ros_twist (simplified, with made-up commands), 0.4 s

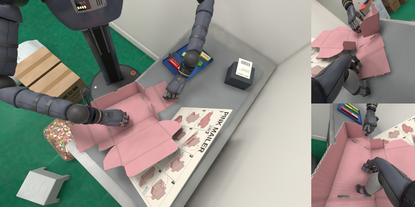R 487 -91 875, 1 0 -100, 27 96 0, 51, tips 15 16 124, 21 82 125, 4 81 125, -12 83 121, -27 85 109. L 481 220 858, 21 -5 -98, -37 92 -13, 29, tips 16 -16 107, 16 -77 108, 6 -44 75, -10 -40 66, -22 -39 60. Camera 716 -47 1617, -28 21 -94, 44 90 7

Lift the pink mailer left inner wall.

right_twist: {linear: {x: 0.000, y: 0.000, z: 0.000}, angular: {x: 0.00, y: 0.00, z: 0.00}}
right_gripper: {position: 0.054}
right_thumb: {thumb_x: 0.000, thumb_y: 0.000, thumb_z: 0.000}
right_index: {index_x: 0.000, index_y: 0.000, index_z: 0.000}
right_middle: {middle_x: 0.000, middle_y: 0.000, middle_z: 0.000}
right_ring: {ring_x: 0.000, ring_y: 0.000, ring_z: 0.000}
right_little: {little_x: 0.000, little_y: 0.000, little_z: 0.000}
left_twist: {linear: {x: -0.001, y: -0.021, z: 0.005}, angular: {x: 0.00, y: 0.00, z: 0.00}}
left_gripper: {position: 0.029}
left_thumb: {thumb_x: 0.000, thumb_y: 0.000, thumb_z: 0.000}
left_index: {index_x: 0.000, index_y: 0.000, index_z: 0.000}
left_middle: {middle_x: 0.000, middle_y: 0.000, middle_z: 0.000}
left_ring: {ring_x: 0.000, ring_y: 0.000, ring_z: 0.000}
left_little: {little_x: 0.000, little_y: 0.000, little_z: 0.000}
